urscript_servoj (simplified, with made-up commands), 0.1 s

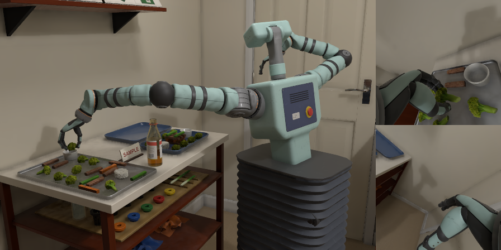R joints 96 124 -48 132 -98 93 -168, 354 -339 278, 0 0 -100, 100 0 0, 81, tips 13 -10 103, 18 89 104, 3 90 105. L joints 76 97 -80 61 98 -67 74, 490 725 86, 0 0 -100, -43 -90 0, 30, tips 13 -17 104, 20 -60 106, 5 -59 105. Torso joints 198. Base. Camera -819 1306 508, 72 -65 -25, -67 -74 -2
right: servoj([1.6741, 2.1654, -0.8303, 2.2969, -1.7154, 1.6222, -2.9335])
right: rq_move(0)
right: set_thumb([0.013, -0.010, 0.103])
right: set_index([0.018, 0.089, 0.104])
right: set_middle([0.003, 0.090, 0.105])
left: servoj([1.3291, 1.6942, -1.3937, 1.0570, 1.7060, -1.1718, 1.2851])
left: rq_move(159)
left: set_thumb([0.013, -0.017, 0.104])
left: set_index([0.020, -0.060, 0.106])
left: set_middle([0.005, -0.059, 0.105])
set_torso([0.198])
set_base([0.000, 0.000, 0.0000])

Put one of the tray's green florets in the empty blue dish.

right: servoj([1.6734, 2.1634, -0.8303, 2.2960, -1.7164, 1.6221, -2.9327])
left: servoj([1.3877, 1.7186, -1.3706, 1.2785, 1.6443, -1.3224, 1.5247])
left: rq_move(206)
left: set_thumb([0.014, -0.022, 0.104])
left: set_index([0.020, -0.057, 0.105])
left: set_middle([0.005, -0.057, 0.105])
set_base([0.000, 0.000, 0.0001])
